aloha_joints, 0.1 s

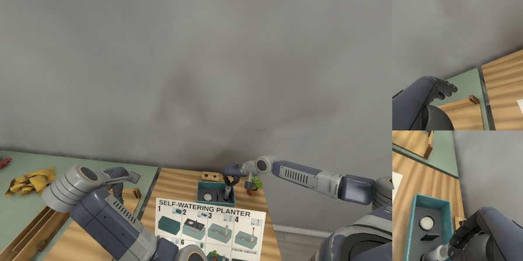R joints 70 79 -114 90 98 -32 -32, 482 -270 188, 1 1 -100, 73 68 1, 0, tips 16 38 124, 21 54 125, 4 54 125, -10 40 66, -21 39 59. L joints -61 54 68 124 -40 -98 -38, 439 170 351, 0 0 -100, -100 0 0, 96, tips 15 12 123, 21 -106 124, 4 -106 125, -13 -107 122, -28 -104 102. Torso joints 740. Base. Camera 117 -20 817, 79 -17 -59, -21 -98 0
[-1.059, 0.934, 1.184, 2.168, -0.691, -1.715, -0.662, 1.00, 0.015, 0.012, 0.123, 0.021, -0.106, 0.124, 0.004, -0.106, 0.125, -0.013, -0.107, 0.122, -0.028, -0.104, 0.102, 1.219, 1.376, -1.992, 1.572, 1.717, -0.556, -0.561, 0.00, 0.016, 0.038, 0.124, 0.021, 0.054, 0.125, 0.004, 0.054, 0.125, -0.010, 0.040, 0.066, -0.021, 0.039, 0.059, 0.740, 0.000, 0.000, 0.000]

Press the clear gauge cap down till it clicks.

[-1.055, 0.937, 1.180, 2.154, -0.695, -1.709, -0.656, 1.00, 0.015, 0.012, 0.123, 0.021, -0.106, 0.124, 0.004, -0.106, 0.125, -0.013, -0.107, 0.122, -0.028, -0.104, 0.102, 1.201, 1.357, -2.015, 1.536, 1.735, -0.542, -0.593, 0.00, 0.016, 0.040, 0.124, 0.022, 0.055, 0.126, 0.004, 0.055, 0.126, -0.010, 0.040, 0.067, -0.021, 0.039, 0.059, 0.740, 0.000, 0.000, 0.000]
